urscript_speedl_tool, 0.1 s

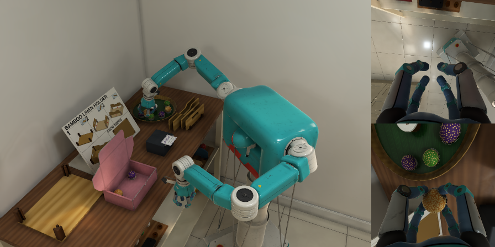R -247 1158 1658, -18 96 21, 15 24 -96, 30, tips 0 -21 122, 21 0 122, 0 22 122, -22 0 122. L -23 1162 985, 0 100 0, -43 0 90, 26, tips 0 20 123, 19 0 123, 0 -19 123, -19 0 123. Base. Camera 1261, -1 60 80, 100 2 0

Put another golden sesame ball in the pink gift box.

speedl(in_tool([-0.002, 0.229, -0.088, 0.03, -0.07, -0.10]), a=5) # right
rq_move(225) # right
set_thumb([0.000, 0.000, 0.000]) # right
set_index([0.000, 0.000, 0.000]) # right
set_middle([0.000, 0.000, 0.000]) # right
set_ring([0.000, 0.000, 0.000]) # right
speedl(in_tool([0.000, 0.000, 0.000, 0.00, 0.00, 0.00]), a=5) # left
rq_move(202) # left
set_thumb([0.000, 0.000, 0.000]) # left
set_index([0.000, 0.000, 0.000]) # left
set_middle([0.000, 0.000, 0.000]) # left
set_ring([0.000, 0.000, 0.000]) # left
set_base([0.000, 0.000, 0.00])
